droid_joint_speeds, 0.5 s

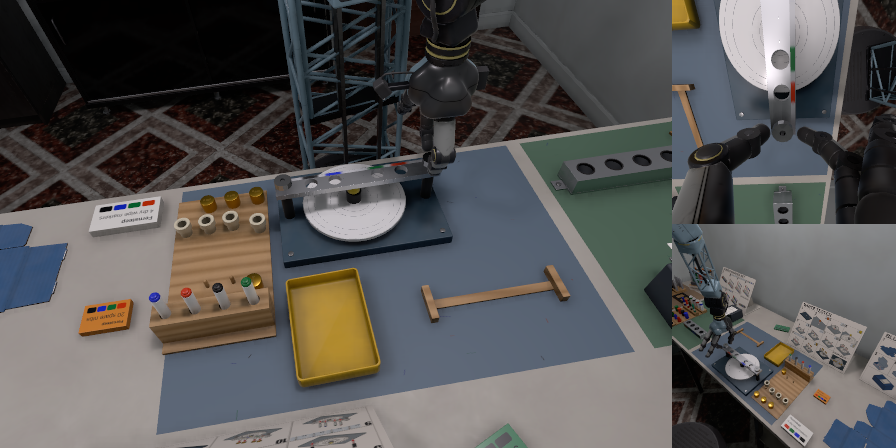R joints 30 33 25 133 -38 22 -138, 519 -70 120, -1 0 -100, -96 27 1, 36, tips 0 -31 176, 30 119 162, 0 28 178, -30 124 157. Torso joints 603. Base. Camera 1010 -391 620, -62 18 -77, 34 94 -6

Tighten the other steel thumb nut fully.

[-0.02, 0.01, -0.02, 0.00, -0.01, -0.01, 0.01, 0.83, 0.000, 0.009, 0.000, 0.000, 0.000, 0.000, 0.000, -0.010, 0.000, 0.000, 0.000, 0.000, 0.000, 0.000, 0.000, 0.000]
